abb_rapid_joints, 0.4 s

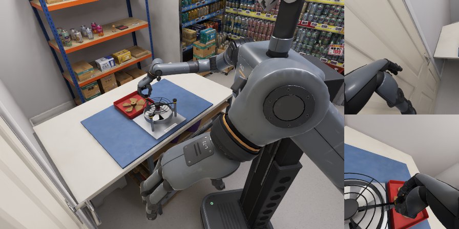R joints -1 53 2 89 54 -54 -1, 532 -536 166, -2 1 -100, 100 -2 -2, 17, tips 16 28 123, 25 61 124, 6 61 124, -13 40 61. L joints -5 88 50 121 94 -98 28, 429 416 616, 0 0 -100, -100 0 0, 96, tips 17 13 122, 29 -106 123, 6 -107 125, -18 -107 121. Torso joints 864. Base. Camera 459 601 946, -6 -76 -65, -99 12 -5
T_ROB_R: MoveAbsJ [-1.4,52.5,2.1,89.3,53.8,-54.0,-1.4], vmax, fine, tool0;
T_ROB_R: g_MoveTo 16.6;
T_ROB_R: Set_thumb [16.2,28.0,123.3];
T_ROB_R: Set_index [24.8,60.8,124.4];
T_ROB_R: Set_middle [5.6,61.4,124.1];
T_ROB_R: Set_ring [-13.2,40.1,60.9];
T_ROB_L: MoveAbsJ [-5.0,87.9,50.2,120.8,93.7,-97.6,28.4], vmax, fine, tool0;
T_ROB_L: g_MoveTo 96.0;
T_ROB_L: Set_thumb [16.9,12.7,121.9];
T_ROB_L: Set_index [29.1,-106.0,123.5];
T_ROB_L: Set_middle [5.6,-106.9,124.6];
T_ROB_L: Set_ring [-18.0,-107.0,121.0];
Set_torso [864.2];
Set_base [0.0,0.0,0.0];

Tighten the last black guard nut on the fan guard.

T_ROB_R: MoveAbsJ [3.3,37.7,1.3,90.7,8.6,-72.0,54.5], vmax, fine, tool0;
T_ROB_R: g_MoveTo 2.1;
T_ROB_R: Set_thumb [18.8,44.6,118.6];
T_ROB_R: Set_index [23.8,52.0,121.5];
T_ROB_R: Set_middle [5.6,54.0,120.9];
T_ROB_R: Set_ring [-13.2,41.1,58.0];
T_ROB_L: MoveAbsJ [-4.9,88.1,50.1,120.5,93.9,-97.5,28.4], vmax, fine, tool0;
Set_torso [862.6];
